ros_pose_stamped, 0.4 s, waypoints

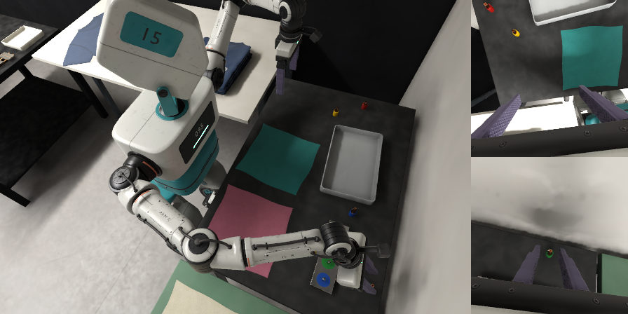R 753 -173 79, 55 5 -84, 9 -100 0, 41. L 314 349 227, 0 0 -100, 0 -100 0, 128. Base. Camera 546 -437 945, -30 47 -83, 90 43 -8
right_pose: {position: {x: 0.7534, y: -0.1730, z: 0.0789}, orientation: {x: -0.957, y: -0.043, z: -0.285, w: 0.013}}
right_gripper: {position: 0.0407}
left_pose: {position: {x: 0.3138, y: 0.3491, z: 0.2274}, orientation: {x: 1.000, y: 0.001, z: 0.000, w: 0.000}}
left_gripper: {position: 0.1280}
base: {forward: 0.0000, left: 0.0000, turn_left: 0.000}

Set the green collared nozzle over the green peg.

right_pose: {position: {x: 0.7644, y: -0.1744, z: 0.0419}, orientation: {x: -0.956, y: -0.043, z: -0.289, w: 0.014}}
left_pose: {position: {x: 0.3136, y: 0.3497, z: 0.2280}, orientation: {x: 1.000, y: 0.001, z: 0.000, w: 0.000}}
